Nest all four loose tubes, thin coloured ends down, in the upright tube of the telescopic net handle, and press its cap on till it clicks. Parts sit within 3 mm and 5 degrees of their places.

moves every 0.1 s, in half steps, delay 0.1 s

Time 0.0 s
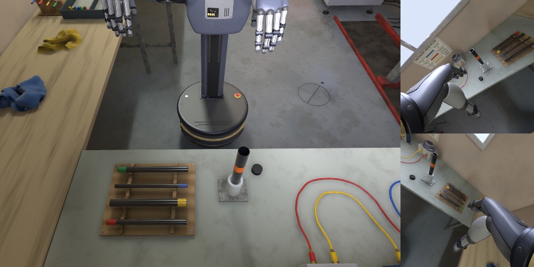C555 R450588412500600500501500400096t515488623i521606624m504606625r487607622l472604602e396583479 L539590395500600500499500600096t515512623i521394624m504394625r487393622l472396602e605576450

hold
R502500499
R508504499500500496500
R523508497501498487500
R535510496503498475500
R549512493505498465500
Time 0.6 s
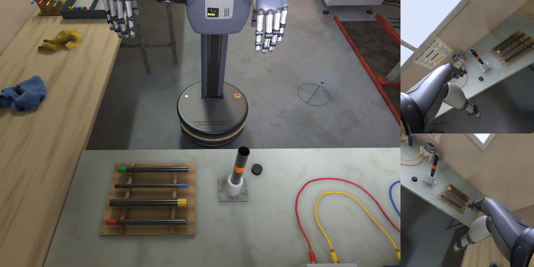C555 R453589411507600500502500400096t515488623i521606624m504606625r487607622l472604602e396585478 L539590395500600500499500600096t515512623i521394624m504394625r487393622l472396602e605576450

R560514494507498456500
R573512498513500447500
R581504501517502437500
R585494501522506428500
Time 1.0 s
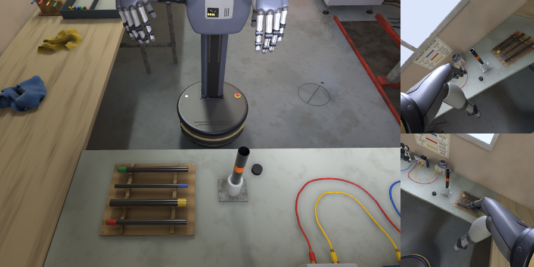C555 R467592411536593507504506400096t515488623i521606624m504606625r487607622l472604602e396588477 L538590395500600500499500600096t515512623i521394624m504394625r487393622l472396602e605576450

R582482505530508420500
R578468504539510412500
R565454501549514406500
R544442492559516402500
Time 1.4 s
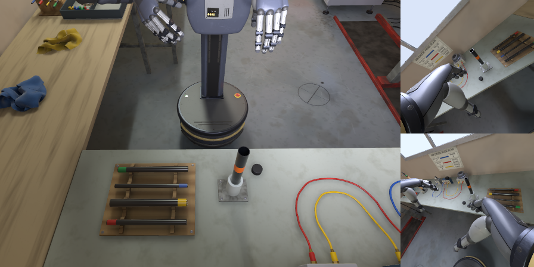C555 R487586412582554520507525404096t515488623i521606624m504606625r487607622l472604602e395596474 L539590395500600500499500600096t515512623i521394624m504394625r487393622l472396602e605576450

R522432480566516399500
R494430466575518395500e495556498
R468438449583518394500e493562503
R439456432587518392500
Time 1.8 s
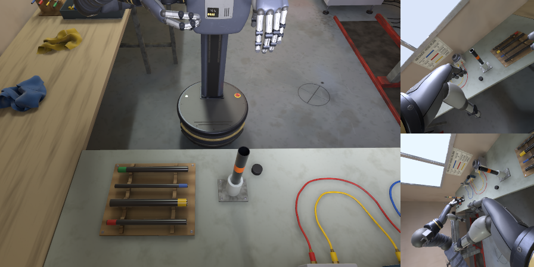C555 R493569408595473515529558423096t515488623i521606624m504606625r487607622l472604602e394607474 L539590395500600500499500600096t515512623i521394624m504394625r487393622l472396602e605576450

R417478420591518392500
R398506411593516392500
R386538409591516392500
R381572413589518396500
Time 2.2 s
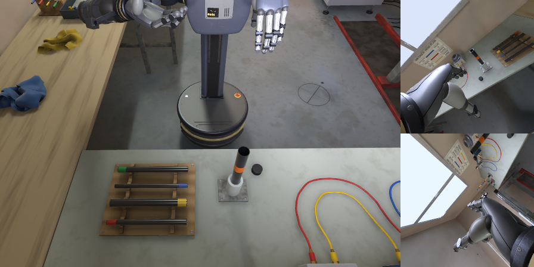C555 R474562389545418463572557460096t515488623i521606624m504606625r487607622l472604602e392617476 L539590395500600500499500600096t515512623i521394624m504394625r487393622l472396602e605576450

R383598423586518399500
R389620438581520403500e496538521
R400634457575524410500e495530524
R414642475568526415500e495528524
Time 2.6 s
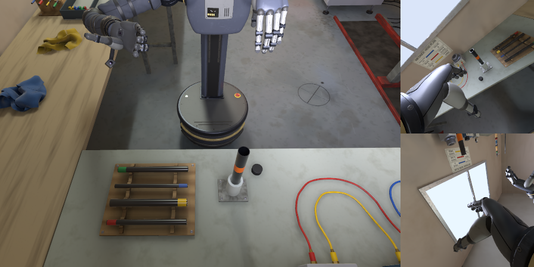C555 R446584369481452414596511473096t515488623i521606624m504606625r487607622l472604602e391627481 L538590395500600500499500600096t515512623i521394624m504394625r487393622l472396602e605576450

R427642492563526422500e496522521
R440636506558526430500e496520521
R453624517551526440500e497518519
R467608525544526449500e498516516
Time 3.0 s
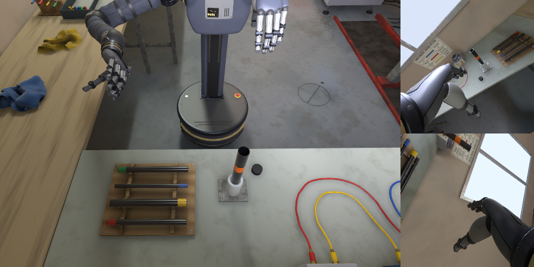C555 R428617367454517413583475451096t515488623i521606624m504606625r487607622l472604602e389632486 L539590395500600500499500600096t515512623i521394624m504394625r487393622l472396602e605576450

R474590526537524459500e499512513
R480572526530518468500e498508512
R487554521523514477500
R494534516515510485500
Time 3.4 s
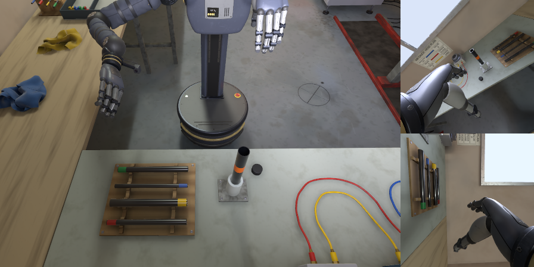C555 R421639373453556432563468429096t515488623i521606624m504606625r487607622l472604602e389635490 L539590395500600500499500600096t515512623i521394624m504394625r487393622l472396602e605576450

R497518508508506492500
hold
hold
hold
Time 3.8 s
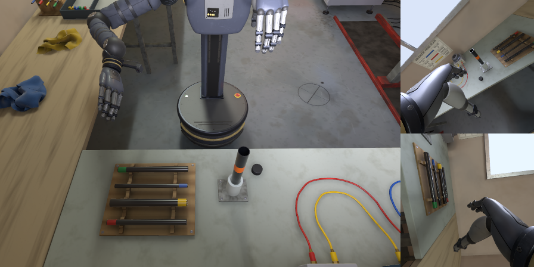C555 R420645375454564439557469424096t515488623i521606624m504606625r487607622l472604602e389636490 L539590395500600500499500600096t515512623i521394624m504394625r487393622l472396602e605576450

hold
B502500501
B511500505
B525500511
B540501517
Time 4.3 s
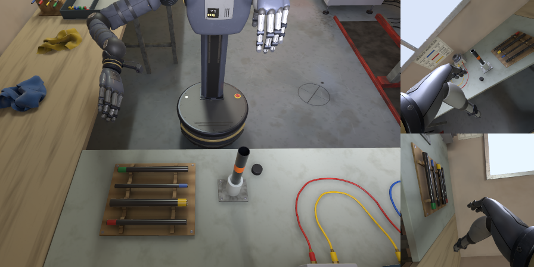C555 R423644370454563437558468425096t515488623i521606624m504606625r487607622l472604602e390635483 L540589392500600499498501600096t515512623i521394624m504394625r487393622l472396602e607576446

B550501521
B556501523
R502500499 L502500499 B557501523
B555501523
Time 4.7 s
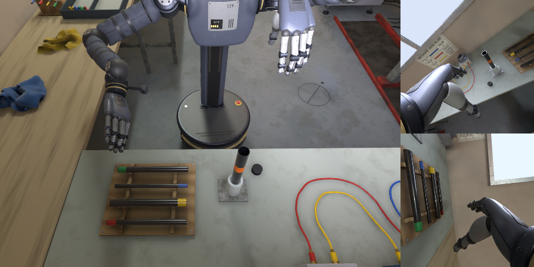C555 R434645342458564435563469429096t515488623i521606624m504606625r487607622l472604602e393636460 L550590371500600500492500600096t515512623i521394624m504394625r487393622l472396602e611576434

L502498504 B548501520
B538501516
B525500510
R497494508
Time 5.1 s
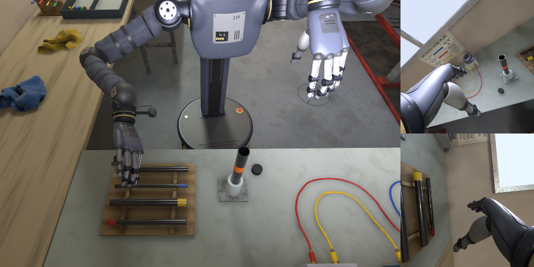C555 R446645318462564433567469432096t515488623i521606624m504606625r487607622l472604602e399636430 L561591353500600501486499599096t515512623i521394624m504394625r487393622l472396602e619576419

hold
hold
L499498503
hold
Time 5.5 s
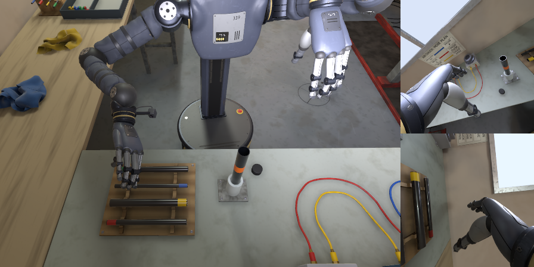C555 R446644318462564433567468432096t515488623i521606624m504606625r487607622l472604602e399635428 L560589354500600500486500599096t515512623i521394624m504394625r487393622l472396602e619576417

hold
hold
hold
hold
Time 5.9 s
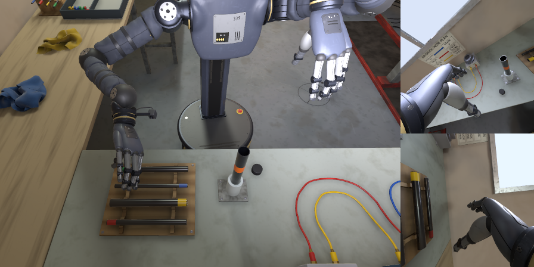C555 R446645318462564433567469432096t515488623i521606624m504606625r487607622l472604602e399635428 L560590353500600500486500599096t515512623i521394624m504394625r487393622l472396602e619576417

Ri501500500r500492501l500499501
Ri502500500m501500500r500462496l502480507
Ri502500500m502500500r502437471l505448498
Rm502500500r502446450l507437471
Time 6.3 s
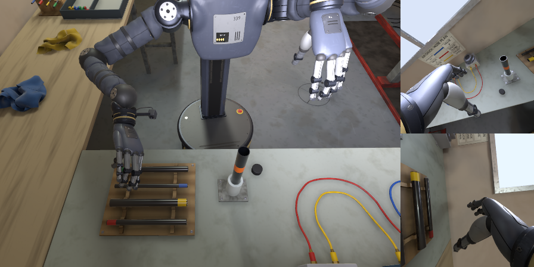C555 R446645317462564433567469432096t515488623i522605624m504606625r487581621l473592607e399635428 L560590353500600500486500599096t515512623i521394624m504394625r487393622l472396602e619576417

Rr502473451l505458452
Rr501495472l502487461
Rl500500482
hold
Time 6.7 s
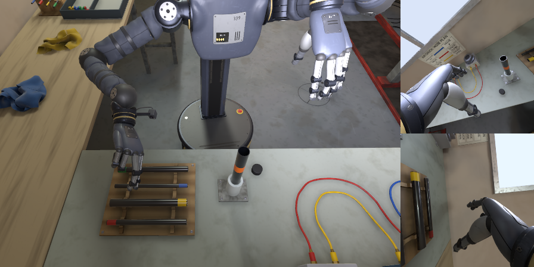C555 R446645317462564433567469432096t515488623i523606624m506606625r490540568l478539563e399635428 L560590353500600500486500599096t515512623i521394624m504394625r487393622l472396602e619576417

R500502500502502499500t500508501i501489501m500492500r500500499l501500498 L502502499498500501500
R497506497505504496500t500512501i501485501m500488500 L502504495496502500500
R491514495508510492500t500512501i500487500m500488500 L502508488491506499500
R486522493512516488500t500512500i500489500m500488500 L504512483487508501500
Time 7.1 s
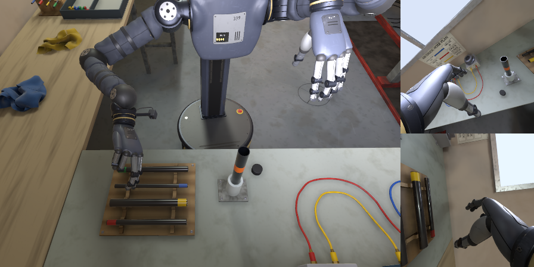C555 R445646317462566436564469430083t515497624i524593625m506597625r490540566l479539560e400636427 L561590352500600498487502599096t515512623i521394624m504394625r487393622l472396602e620576417

R485528489517520484500t500513500i500489500m500488500 L506516478486510502500
R482530488519522483500t500512500i500494500m500488500 L505516476483512501500
R482532488519522483500t500505500i500495500m500495500 L505518476481512501500
R480530489517522484500t500499500i500499500 L505518476481510501500
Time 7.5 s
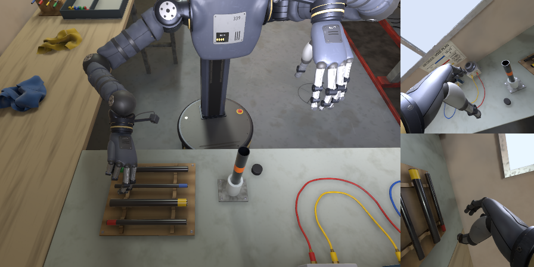C555 R441653315461578451549472417056t515511624i524582625m506583625r490540566l479539560e403638424 L562594347499599486495514599096t515512623i521394624m504394625r487393622l472396602e624581417

R480530489517522484500t500506500i500495500m500497500r500501499l500500499 L505518476481510501500
R482532488519522483500t500502500i500499500m500498500r500501500 L505518476482512499500
R479532487518522482500t500508500i500496500m500496500r500500499 L507518475482512499500
R479532487518522482500t500499500i500501500m500499500r500500501 L504518474481510501500
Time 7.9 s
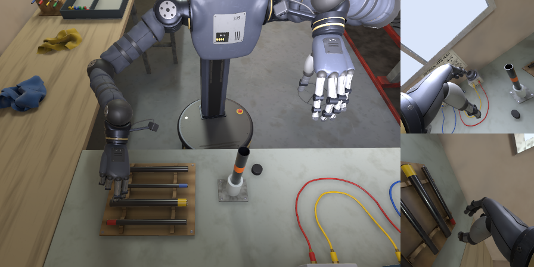C555 R437660313466589469531480407050t515514624i524579625m506581625r490540566l479539559e407641419 L563598341497596472504528596096t515512623i521394624m504394625r487393622l472396602e629587418

R480532489519522483500l500500501 L505518476481510501500
R478530488517522484500m500501500 L505520476481512501500
R480530489517522484500 L507518475483512501500
R480530489517522484500 L505518476483510501500
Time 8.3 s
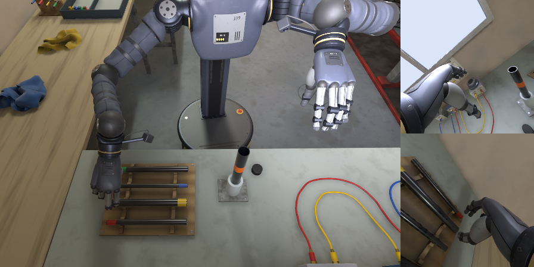C555 R433668311474596487513490401051t515514624i524580625m506580625r490540567l479539560e411643414 L564602335494591459512541590096t515512623i521394624m504394625r487393622l472396602e633593419

R483526490514518488500 L505514481486508502500e514518507
R489518494510512492500r500500499 L504510488490506502500
R493508499505506496500 L501504493494504500500
hold
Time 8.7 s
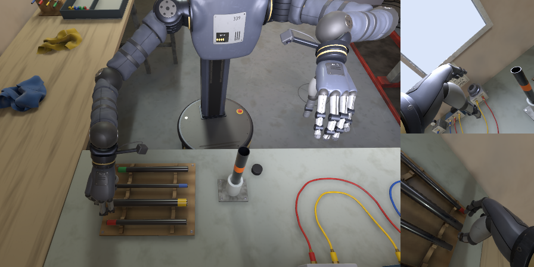C555 R430673310482598499501500400051t515513624i524580625m506580625r490540566l478539560e416643410 L564604331491587451516549585096t515512623i521394624m504394625r487393622l472396602e636598420

R500500500500500500500
R500500500
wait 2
R500512500t500505500i500495500m500495500
R501526502
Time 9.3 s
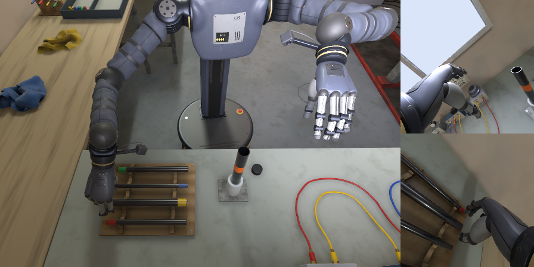C555 R430673310482598500500500400051t515513624i524580625m506580625r490540566l478539560e416643409 L564604330491587451517550585096t515512623i521394624m504394625r487393622l472396602e636598420

R503538503t500505500i500495500m500495500
R503540501t500504500i500495500m500495500
R501532502t500504500i500495500m500495500
R501518502t500504500i500495500m500495500
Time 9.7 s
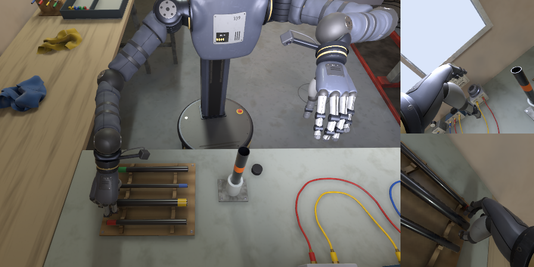C555 R430681310482598500500500400039t515519625i524573625m506573625r490540566l478539560e416646411 L564604330491587451517550585096t515512623i521394624m504394625r487393622l472396602e636598420

R500506500t500504500i500495500m500495500
R500502500t500504500i500495500m500495500
Rt500505500i500495500m500495500
Rt500505500i500495500m500495500
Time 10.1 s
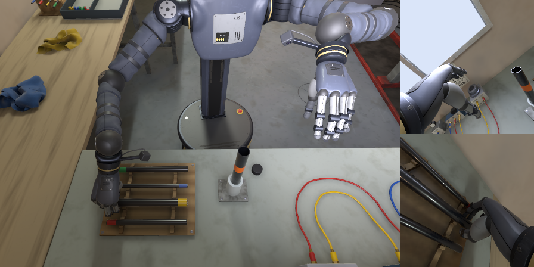C555 R430683310482598500500500400028t515524625i524567625m506567625r490540566l478539560e416647411 L564604330491587451517550585096t515512623i521394624m504394625r487393622l472396602e636598420

Rt500505500i500497500m500495500
Rt500505500i500500499m501500500
Rt500509497i499494498m500495497r500500499l500500499
Rt501519494i498489497m500490496r500500497l501500497
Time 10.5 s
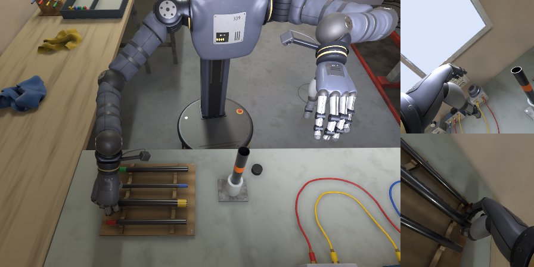C555 R430683310482598500500500400023t515527625i524565625m506565626r490540566l478539560e416647411 L564604330491587451517550585096t515512623i521394624m504394625r487393622l472396602e636598420

Rt502526490i498485496m499486494
Rr500500497l501501497
Rt503526490i498485495m499486494r500500497l501501497
hold
